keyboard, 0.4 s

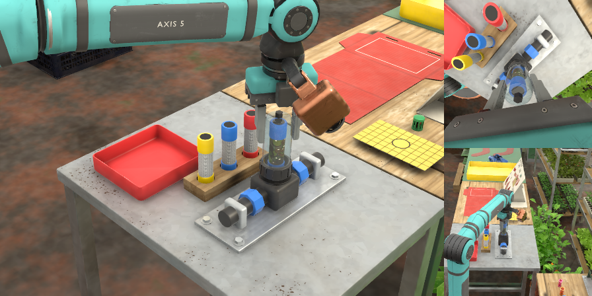R 101 613 971, 0 100 0, 98 0 19, 50. Camera 762, 0 55 83, 100 -1 0

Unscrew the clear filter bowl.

> r2 q36 x10
